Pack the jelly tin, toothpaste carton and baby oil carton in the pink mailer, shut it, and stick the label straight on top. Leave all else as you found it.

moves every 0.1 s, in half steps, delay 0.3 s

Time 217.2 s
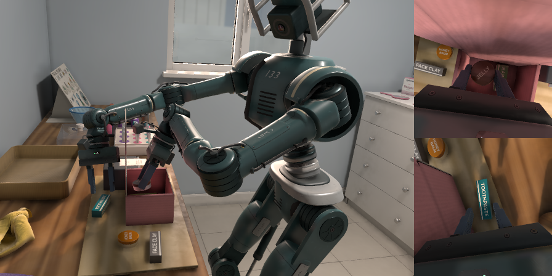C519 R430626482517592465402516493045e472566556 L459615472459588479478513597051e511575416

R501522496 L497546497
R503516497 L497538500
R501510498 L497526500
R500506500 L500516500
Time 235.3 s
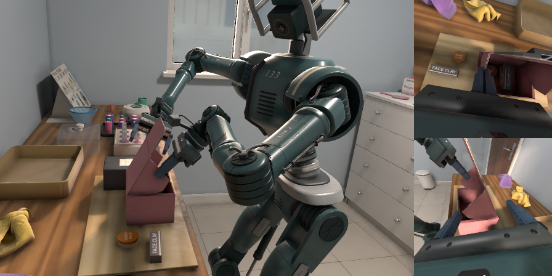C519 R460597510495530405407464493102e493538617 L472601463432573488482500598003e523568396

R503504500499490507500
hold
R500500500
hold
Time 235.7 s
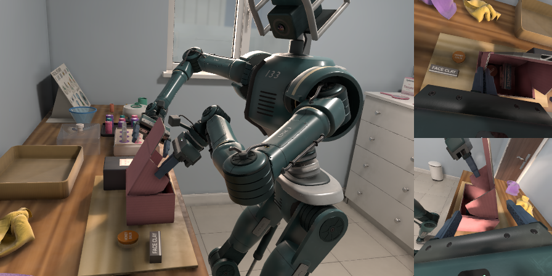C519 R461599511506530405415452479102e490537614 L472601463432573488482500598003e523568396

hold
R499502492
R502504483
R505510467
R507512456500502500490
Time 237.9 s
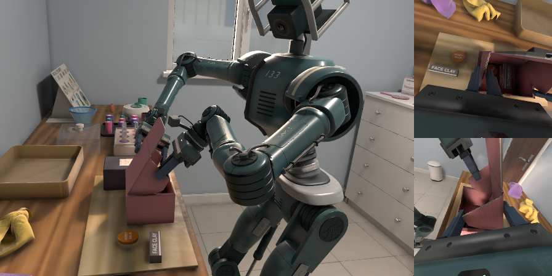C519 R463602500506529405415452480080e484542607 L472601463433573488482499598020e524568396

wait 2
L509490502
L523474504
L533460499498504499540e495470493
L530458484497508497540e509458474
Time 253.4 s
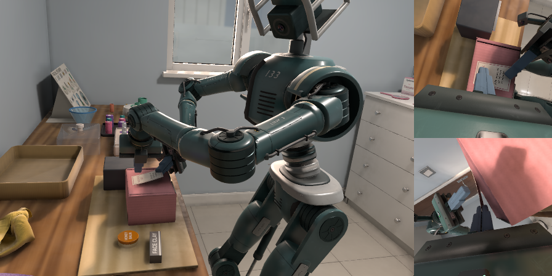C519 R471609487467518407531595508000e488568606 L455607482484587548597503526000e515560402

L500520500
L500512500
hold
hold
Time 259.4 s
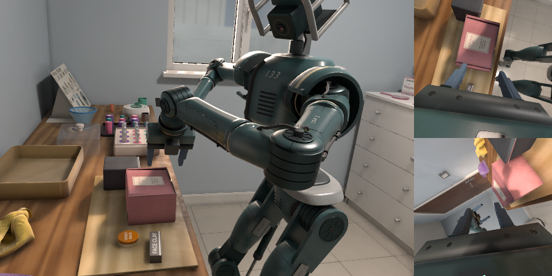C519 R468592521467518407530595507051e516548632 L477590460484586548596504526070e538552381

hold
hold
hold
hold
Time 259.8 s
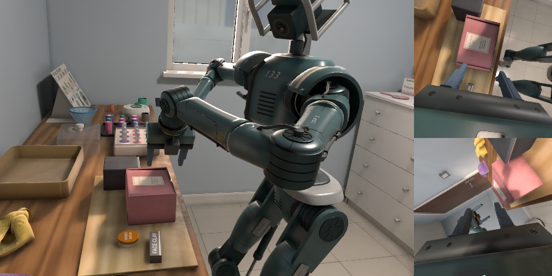C519 R468592521467518407530595507051e516548632 L477590460484586548596504526070e538552381

done
